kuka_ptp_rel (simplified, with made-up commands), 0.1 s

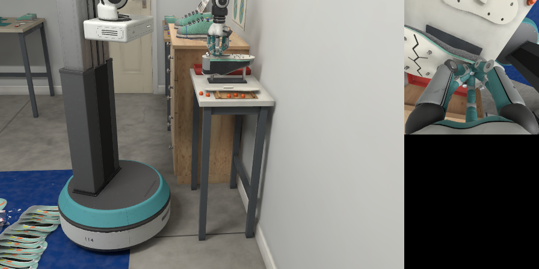R joints -28 30 113 0 37 -142, 496 236 971, 0 0 -100, -98 19 0, 8, tips 0 -11 143, 11 -6 144, 8 10 144, -8 9 144, -10 -3 143. Torso joints 772. Camera 830 -1531 1379, -20 88 -43, 97 23 3

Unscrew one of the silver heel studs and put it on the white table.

PTP_REL {A1 -0.02, A2 -0.21, A3 0.11, A4 -0.02, A5 -0.02, A6 8.61}
GRIP(11.9)
SET_thumb({thumb_x 0.0, thumb_y -5.7, thumb_z 3.2})
SET_index({index_x 8.5, index_y -3.0, index_z 4.5})
SET_middle({middle_x 4.9, middle_y 7.0, middle_z 4.6})
SET_ring({ring_x -5.0, ring_y 7.0, ring_z 4.5})
SET_little({little_x -8.0, little_y -2.5, little_z 4.6})
